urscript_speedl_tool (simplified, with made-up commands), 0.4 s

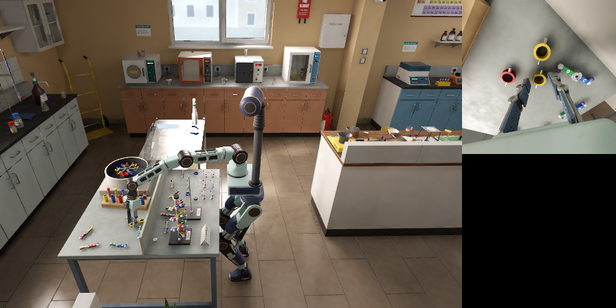R -623 1321 1371, -12 98 -15, 80 0 -60, 46. Base. Camera 1351, 1 51 86, 100 -1 0

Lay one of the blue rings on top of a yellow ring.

speedl(in_tool([0.010, -0.012, -0.121, 0.00, 0.02, -0.03]), a=5)
rq_move(170)
set_base([0.000, 0.000, 0.000])
